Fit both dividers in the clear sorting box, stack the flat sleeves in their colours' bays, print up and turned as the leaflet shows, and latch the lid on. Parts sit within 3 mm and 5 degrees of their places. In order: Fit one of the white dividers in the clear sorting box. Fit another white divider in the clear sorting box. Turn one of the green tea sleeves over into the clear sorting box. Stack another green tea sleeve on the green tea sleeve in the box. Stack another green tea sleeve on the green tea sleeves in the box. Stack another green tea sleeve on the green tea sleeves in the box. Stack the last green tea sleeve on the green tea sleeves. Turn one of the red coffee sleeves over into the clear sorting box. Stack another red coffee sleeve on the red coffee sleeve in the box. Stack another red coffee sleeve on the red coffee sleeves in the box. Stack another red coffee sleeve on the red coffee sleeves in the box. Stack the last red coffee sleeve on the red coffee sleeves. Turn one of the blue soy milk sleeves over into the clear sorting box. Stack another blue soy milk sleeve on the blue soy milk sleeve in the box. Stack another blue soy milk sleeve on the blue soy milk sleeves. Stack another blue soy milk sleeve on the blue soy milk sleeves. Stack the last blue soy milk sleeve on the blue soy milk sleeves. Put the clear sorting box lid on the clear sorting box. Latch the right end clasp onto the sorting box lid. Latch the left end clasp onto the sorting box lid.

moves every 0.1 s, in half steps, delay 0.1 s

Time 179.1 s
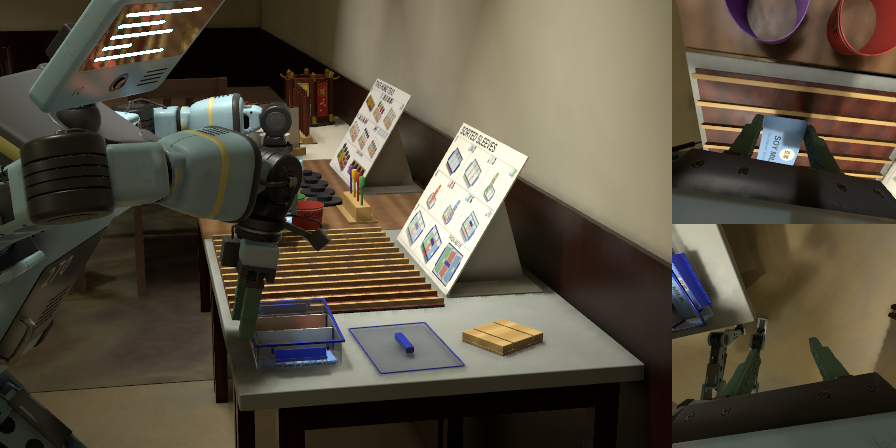C514 R468623597481598495520499402068e426559544 L469636820501600501600499506056e392586811

L517490377502528499500
L519494373502528499500
L520496374502530496500
L518496375502530496500
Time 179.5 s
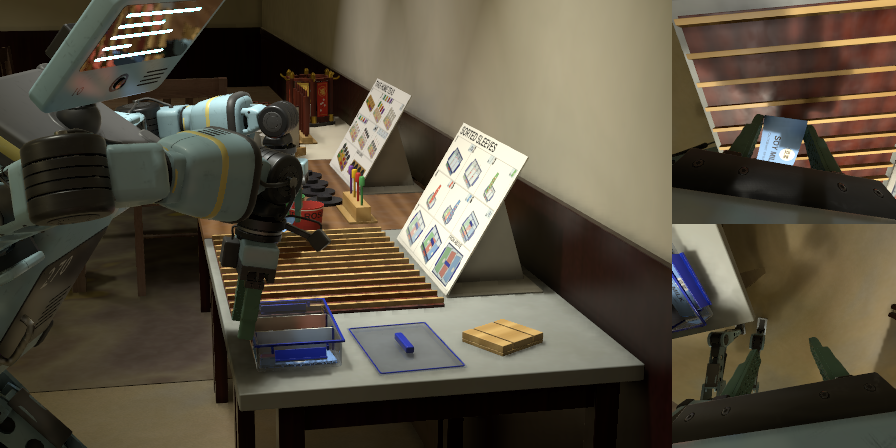C514 R468623597481598495520499402068e426559544 L473634794503600503599498485056e396585811

L517494374500528497500
L519494373502528499500
L520494374503530498500
L518494375503530498500
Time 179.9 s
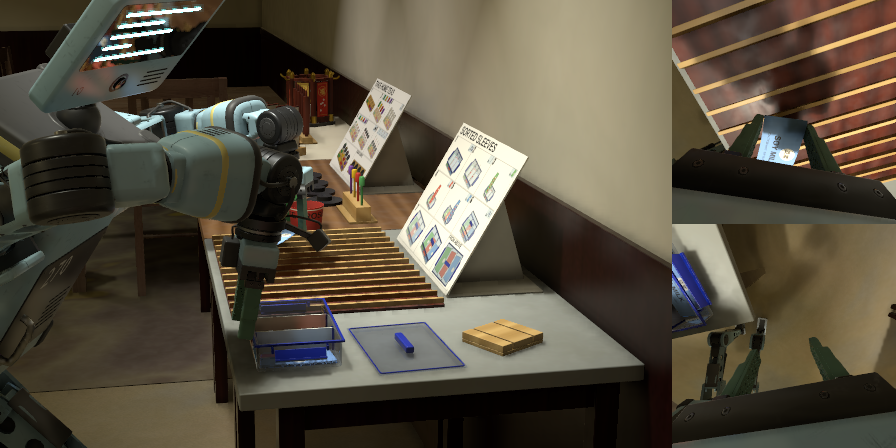C514 R468623597481598495520499402068e426559544 L477633767505600504593496463056e410586810

L518494375500530497500e602508467
L518494375500530497500e604502458
L520494374502528496500
L518494375503528498500
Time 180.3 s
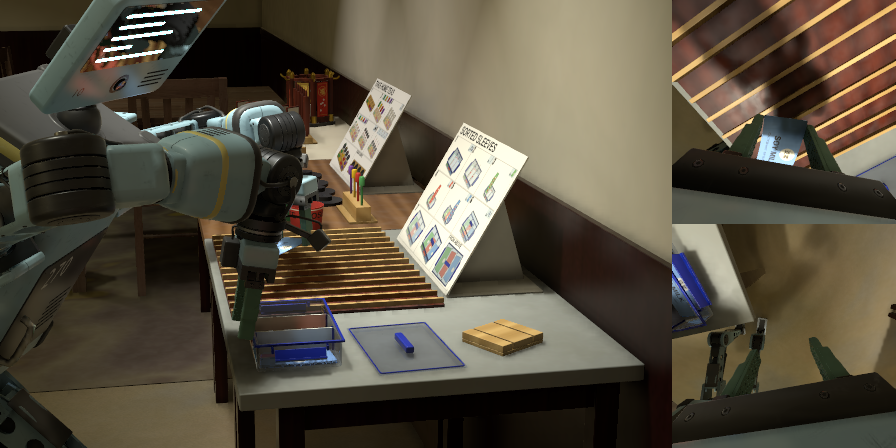C514 R468624597481598495520498402068e426559544 L481631740509600504583495444056e432588803

L518494375503530498500
L518494375502530496500
L519494377502528496500e589496403
L520494374500528497500e580492398
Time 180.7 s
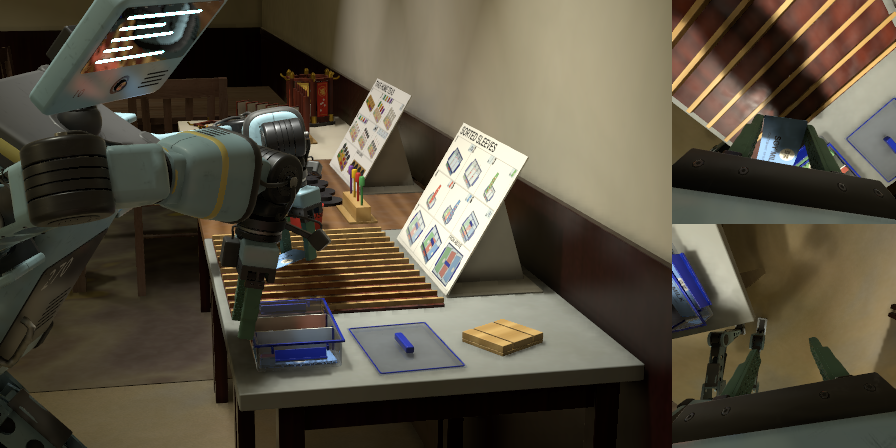C514 R468623597481598495520499402068e426559544 L485630713512599505568495427056e455589785

L520494374500530497500e569488394
L518494375502530496500
L518494375502530496500
L519494373503530498500
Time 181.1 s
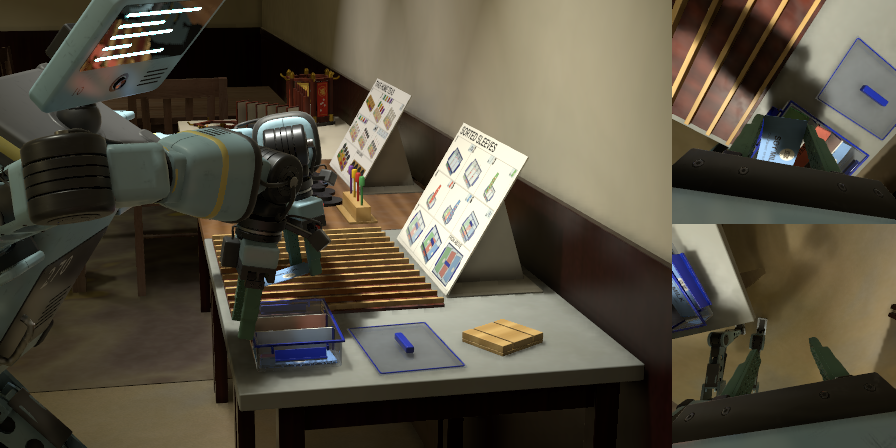C514 R468623597481598495520499402068e426559544 L489629686514599503551496414056e471587762

L520494374502528496500
L518494375502528496500e519484383
L517496387502526496500
L514498405500522497500
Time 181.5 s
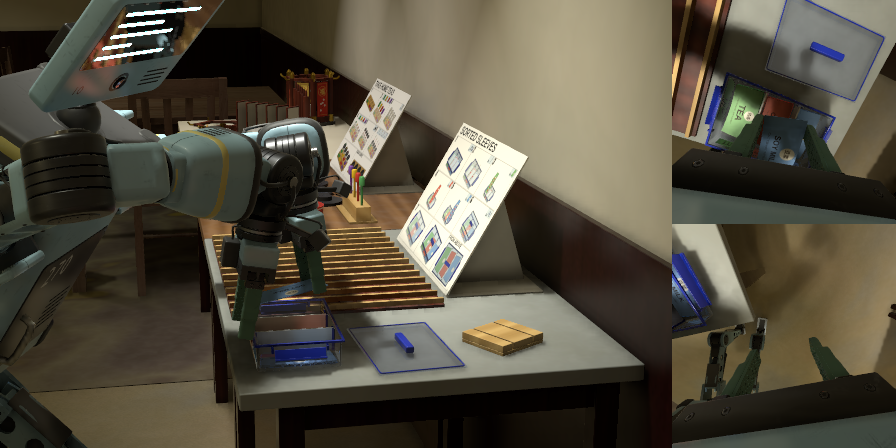C514 R468623597481598495520499402068e426558544 L493627658517599503531497405056e478585736

L510512438500516497500
L506522472
L504518492
hold
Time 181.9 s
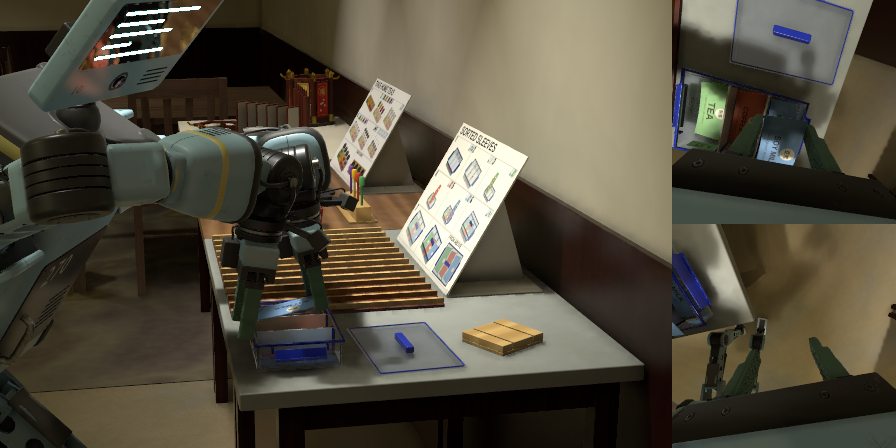C514 R468624597481598495520499402068e426558544 L495630647518598502522497403056e478585722

hold
hold
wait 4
L504514502499502498500
L510526503500502497500
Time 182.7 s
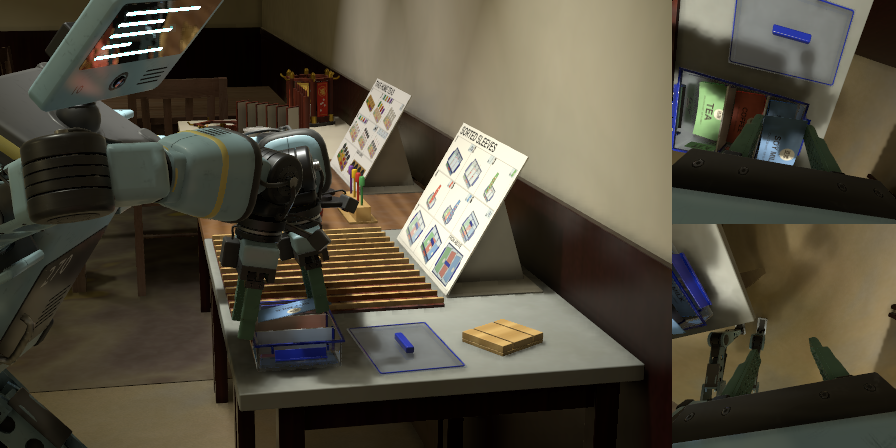C514 R468623597481598495520499402068e426558544 L495630647519598501522497403056e478586722

L507536502
L503536500
L500530500
L500520500
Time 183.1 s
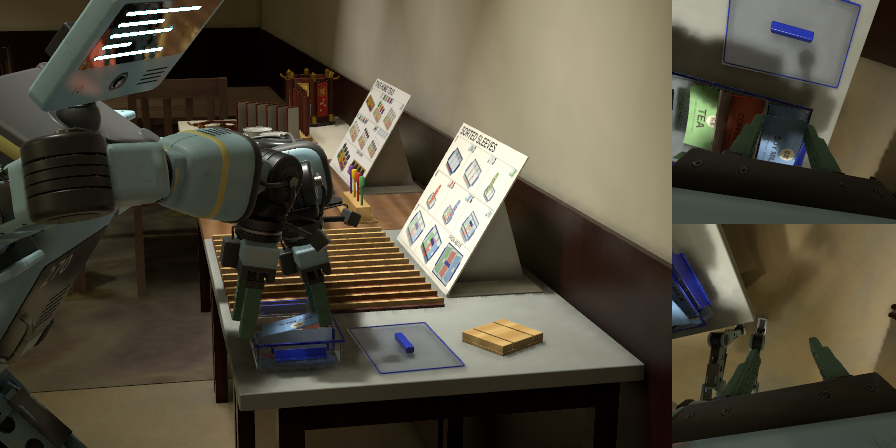C514 R468624597481598495520499402068e426558544 L497637647520598502522497402056e478590723

L499512498
L499504498500500500512
L500500500
hold
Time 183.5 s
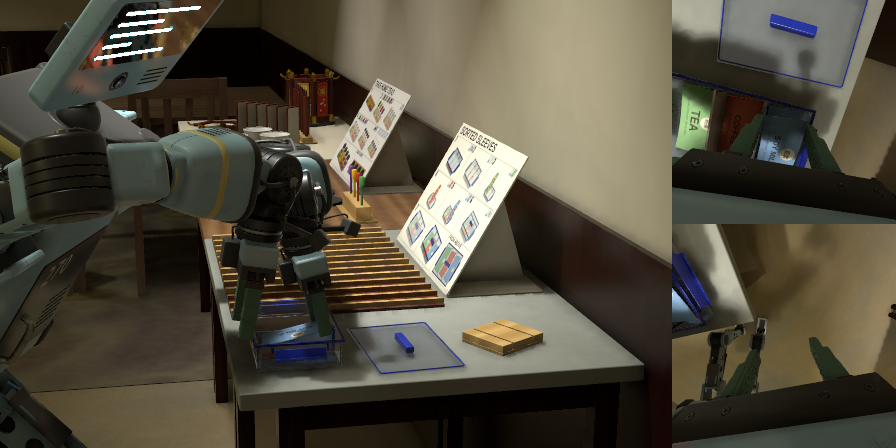C514 R468623597481598495520499402068e426558544 L497640647520598502522497402057e478591723

hold
hold
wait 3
L500478500500502500497e501482502
L503458500500504500500
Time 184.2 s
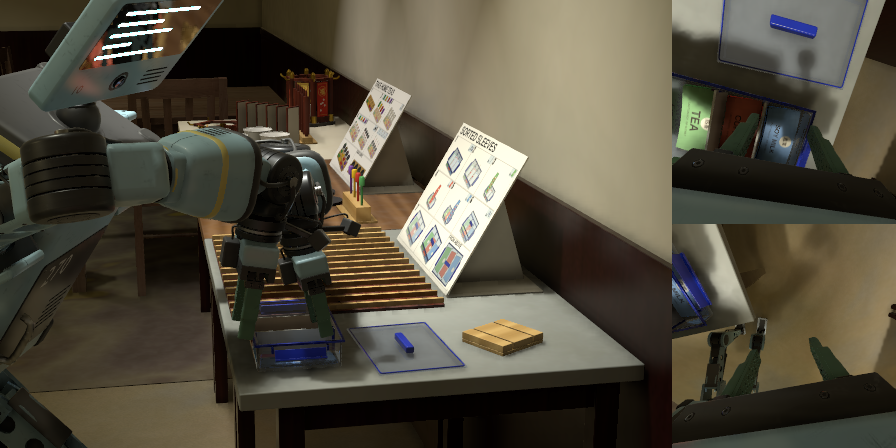C514 R468624597481598495520499402068e426558544 L497640647520598502521497402068e478591723

L515460503501520502497
L529476508504538505500
L537490511505548506497
L540496512505552506500
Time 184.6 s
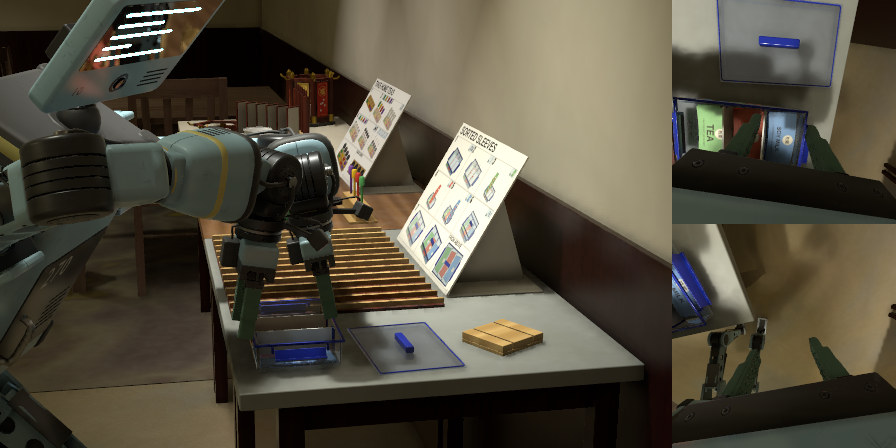C514 R468623597481598495520499402068e426559544 L501633648518598499502499400059e478587724

L543498512505554506497
L543500512505556506500
L540500512504556505497e500492503
L540500512505554503500
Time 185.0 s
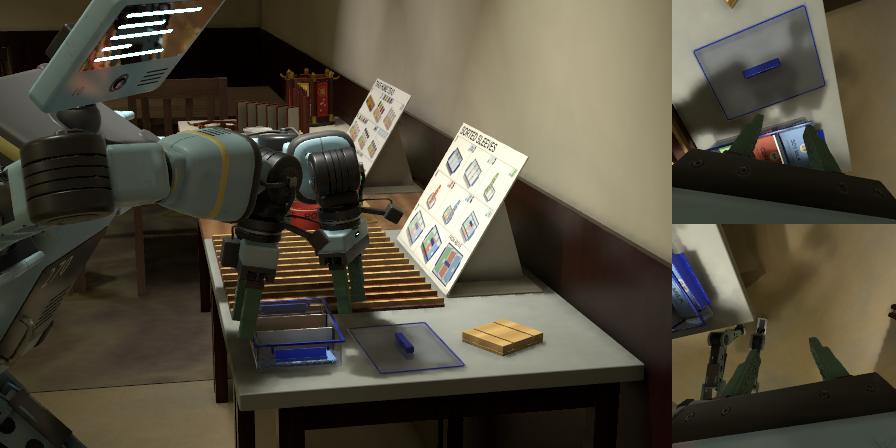C514 R468623597481598495520499402068e426559544 L510633651512599497462501407053e478587725

L541498513507554505497
L540500512505556506500
L541498513505556506497
L541498513507556505500
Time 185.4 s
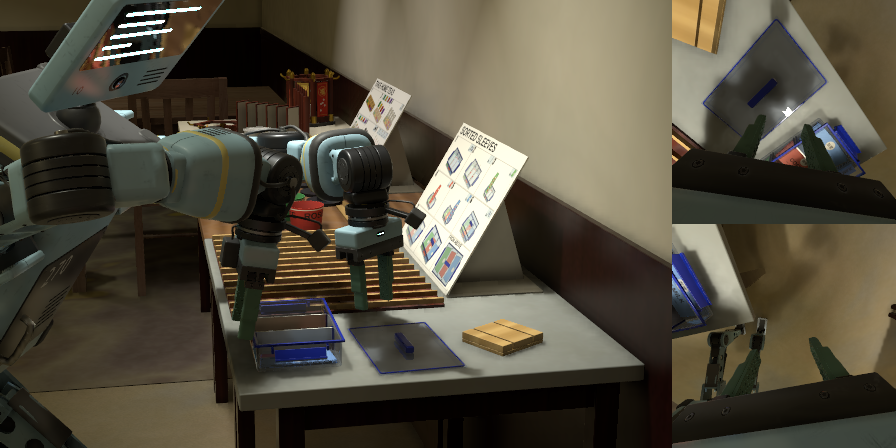C514 R468624597481598495520499402068e426558544 L519632654506600496428502430047e478586723

L540498512505556503497
L540502512505554503500
L537516511505548503500
L529532510504538505500
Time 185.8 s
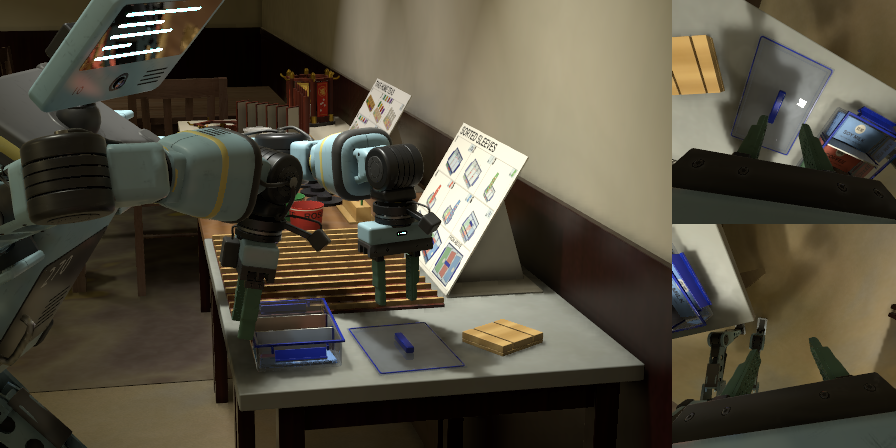C514 R468623597481598495520499402068e426558544 L527632657502600498407501464044e477585717

L518540506502524503500
L507536502
L500522500502502499497
L500508500
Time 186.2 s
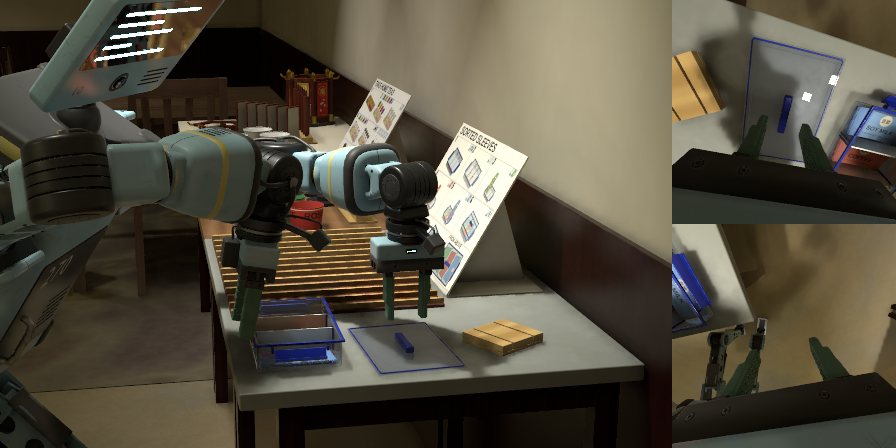C514 R468623597481598495520499402068e426558544 L530640658499600500402499478044e477589713

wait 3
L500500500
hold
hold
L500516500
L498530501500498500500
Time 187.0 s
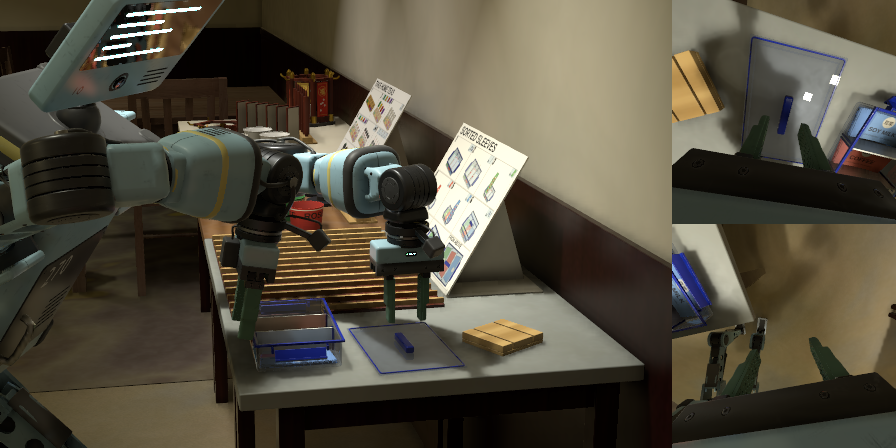C514 R468623597481598495520499402068e426558544 L530641658500600500402500478041e477589713

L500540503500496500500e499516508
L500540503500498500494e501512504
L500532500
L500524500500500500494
